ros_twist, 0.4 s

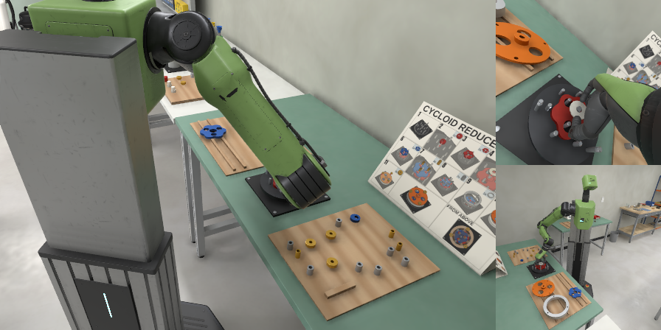R 307 -371 898, 0 -1 -100, 68 -73 0, 21, tips 16 23 106, 17 71 108, 6 45 63, -10 43 56. Base. Camera -635 -392 1570, 82 13 -56, 17 -99 2

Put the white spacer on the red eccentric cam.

twist: {linear: {x: 0.000, y: -0.001, z: -0.020}, angular: {x: 0.00, y: 0.00, z: 0.11}}
gripper: {position: 0.021}
thumb: {thumb_x: 0.001, thumb_y: -0.012, thumb_z: 0.003}
index: {index_x: -0.002, index_y: 0.013, index_z: 0.004}
middle: {middle_x: 0.000, middle_y: 0.000, middle_z: 0.000}
ring: {ring_x: 0.000, ring_y: 0.000, ring_z: 0.000}
cmd_vel: {linear: {x: 0.000, y: 0.000}, angular: {z: 0.000}}
